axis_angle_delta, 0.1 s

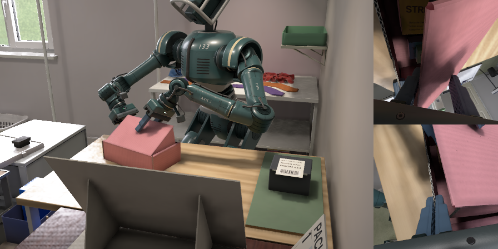R 446 16 67, -14 73 -67, 98 19 1, 2. L 482 109 113, 47 -44 -77, 88 16 45, 45. Base. Camera 1232 1168 594, -63 -70 -34, -74 68 -2

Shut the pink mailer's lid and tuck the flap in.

right position: 0.3 0.1 0.0; rotation: -0.06 0.12 -0.99 0.6; gripper: 0.0
left position: -0.5 -0.2 -1.3; rotation: 0.18 0.98 0.04 1.4; gripper: 4.3
base: 0.0 0.0 0.0
